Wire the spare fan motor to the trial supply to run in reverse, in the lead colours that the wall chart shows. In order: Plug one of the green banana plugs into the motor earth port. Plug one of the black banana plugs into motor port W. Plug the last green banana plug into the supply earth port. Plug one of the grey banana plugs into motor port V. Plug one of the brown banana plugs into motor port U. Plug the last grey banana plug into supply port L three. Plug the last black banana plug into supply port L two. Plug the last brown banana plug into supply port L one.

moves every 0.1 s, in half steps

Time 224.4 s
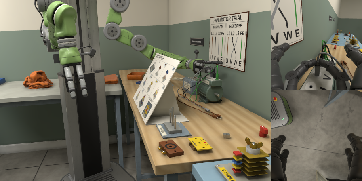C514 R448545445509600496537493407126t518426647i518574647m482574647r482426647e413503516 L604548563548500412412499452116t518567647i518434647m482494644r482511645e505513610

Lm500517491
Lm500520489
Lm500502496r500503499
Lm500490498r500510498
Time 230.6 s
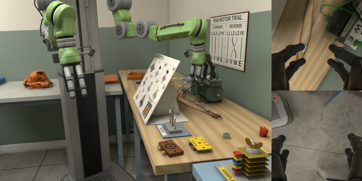C514 R448545445509600496537493407126t518426647i518574647m482574647r482426647e412503516 L582556523520596521577471556050t518533646i518467647m482467647r482533646e516494567

B510495500
B522490500
B533484500
B540480500
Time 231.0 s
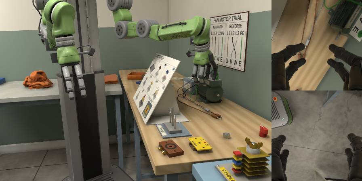C514 R449544436509599496537492407126t518426647i518574647m482574647r482426647e414503507 L583555513520596521577471556050t518533646i518467647m482467647r482533646e518494558

B544478499
B544479499
B539481499
B531485500
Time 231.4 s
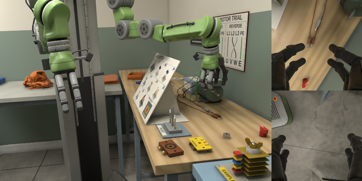C514 R451546413509600497536494407126t518426647i518574647m482574647r482426647e416503488 L585556490520595522578471556050t518533646i518467647m482467647r482533646e520494538

B521490500
hold
hold
hold
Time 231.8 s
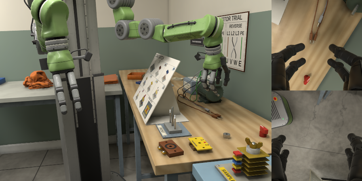C514 R452545411509599496536493407126t518426647i518574647m482574647r482426647e416503483 L585555488521596521578471556050t518533646i518467647m482467647r482533646e520494533

hold
hold
L500502493
hold
